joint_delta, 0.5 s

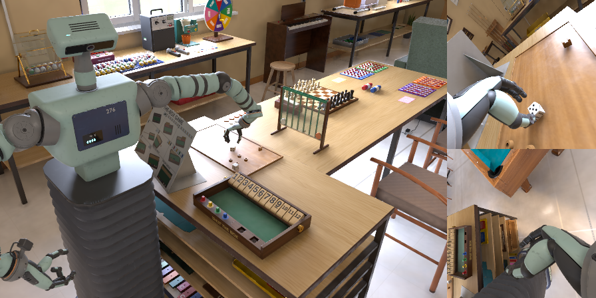R joints 32 78 -33 94 147 -84 88, 420 -292 262, -33 91 -27, 53 -6 -85, 28, tips 13 11 104, 13 67 105, 5 37 62. L joints 21 91 -113 50 -48 81 -60, -21 709 61, 0 -1 -100, 83 55 0, 36, tips 13 -15 104, 20 -63 106, 5 -64 105. Torso joints 334. Base. Camera 1163 -469 973, -63 59 -50, 68 73 1

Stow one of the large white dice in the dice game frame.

R500500500500500500500501t500500500i500500500m500500500 L488478505478509497503499t500499500 B500500500
